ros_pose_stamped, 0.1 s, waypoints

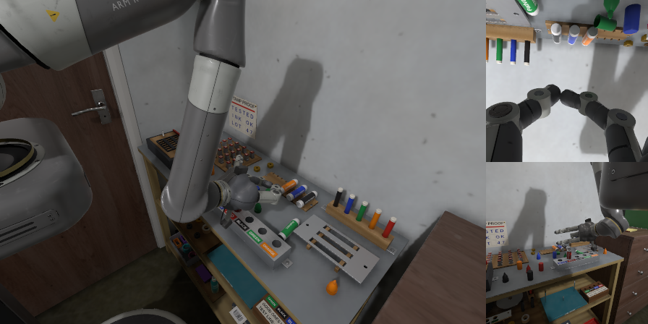R 559 -95 156, 93 -1 -36, 0 100 -2, 0, tips 0 -20 176, 30 126 156, 0 1 169, -30 126 156. Base. Camera 145 -430 584, 57 61 -55, 74 -67 2
pose: {position: {x: 0.5592, y: -0.0953, z: 0.1558}, orientation: {x: -0.004, y: 0.826, z: -0.007, w: 0.564}}
gripper: {position: 0.0000}
thumb: {thumb_x: 0.0000, thumb_y: -0.0204, thumb_z: 0.1755}
index: {index_x: 0.0303, index_y: 0.1260, index_z: 0.1556}
middle: {middle_x: 0.0000, middle_y: 0.0011, middle_z: 0.1686}
ring: {ring_x: -0.0303, ring_y: 0.1260, ring_z: 0.1557}
base: {forward: 0.0000, left: 0.0000, turn_left: 0.000}

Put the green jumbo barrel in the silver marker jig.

pose: {position: {x: 0.5041, y: -0.1263, z: 0.1458}, orientation: {x: -0.012, y: 0.742, z: 0.004, w: 0.670}}
thumb: {thumb_x: 0.0000, thumb_y: -0.0211, thumb_z: 0.1758}
index: {index_x: 0.0303, index_y: 0.1260, index_z: 0.1557}
middle: {middle_x: 0.0000, middle_y: -0.0002, middle_z: 0.1677}
ring: {ring_x: -0.0303, ring_y: 0.1259, ring_z: 0.1557}
base: {forward: 0.0004, left: 0.0000, turn_left: 0.000}
